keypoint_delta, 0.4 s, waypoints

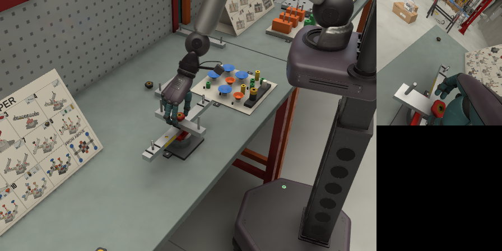R -30 788 953, 1 100 0, -62 1 -79, 41, tips 15 18 124, 24 75 125, 6 75 125, -10 40 66, -21 39 59. Base. Camera 909, 0 65 76, 100 0 0

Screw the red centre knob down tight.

R499499506433501512563500489t499500500i500500500m500501500r500500500l500500500 B500500500
